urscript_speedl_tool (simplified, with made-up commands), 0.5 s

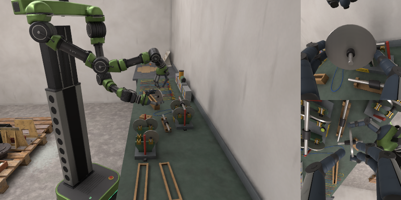R 65 408 1392, -8 99 12, -86 -1 -51, 22, tips 0 -20 145, 12 19 147, -12 19 147. L 46 498 1410, 86 0 51, 45 47 -76, 93, tips 0 55 145, 12 -55 147, -12 -54 147. Base. Camera 1600, -1 35 94, 100 2 0

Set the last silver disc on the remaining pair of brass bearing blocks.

right: speedl(in_tool([0.002, 0.004, 0.086, -0.02, 0.00, 0.00]), a=5)
right: rq_move(211)
right: set_thumb([0.000, 0.000, 0.000])
right: set_index([0.000, 0.000, 0.000])
right: set_middle([0.000, 0.000, 0.000])
left: speedl(in_tool([0.000, 0.000, 0.000, 0.00, 0.00, 0.00]), a=5)
left: rq_move(98)
left: set_thumb([0.000, 0.000, 0.000])
left: set_index([0.000, 0.000, 0.000])
left: set_middle([0.000, 0.000, 0.000])
set_base([0.000, 0.000, 0.000])
